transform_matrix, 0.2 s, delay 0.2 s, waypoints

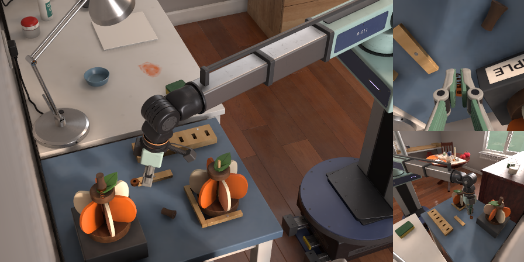R 886 236 77, 17 -8 -98, 43 90 0, 6. Base. Camera 1128 1289 1217, -25 -70 -67, -94 34 -1
matrix: -0.885 0.432 0.174 0.886 0.425 0.902 -0.082 0.236 -0.192 0.002 -0.981 0.077; gripper: 0.006
base: 0.000 0.000 0.000

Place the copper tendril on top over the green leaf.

matrix: -0.675 0.727 0.130 0.850 0.713 0.687 -0.141 0.256 -0.192 -0.003 -0.981 0.110; gripper: 0.000
